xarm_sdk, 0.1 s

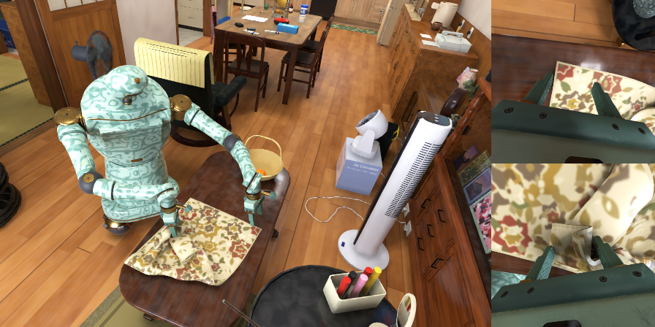R 630 84 531, 6 12 -99, 92 -39 1, 70. L 745 425 579, 20 11 -97, 61 -79 4, 70. Camera 1501 -81 1598, -69 38 -62, 42 90 9
right.set_servo_cartesian([629.9, 83.7, 530.8, 179.5, -8.0, 67.2])
right.set_gripper_position(544)
left.set_servo_cartesian([745.2, 425.0, 578.6, 177.6, -13.0, 38.3])
left.set_gripper_position(539)

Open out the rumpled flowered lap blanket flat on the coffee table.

right.set_servo_cartesian([630.1, 83.8, 536.9, 179.5, -8.0, 67.2])
left.set_servo_cartesian([745.4, 424.9, 578.9, 177.6, -13.0, 38.3])
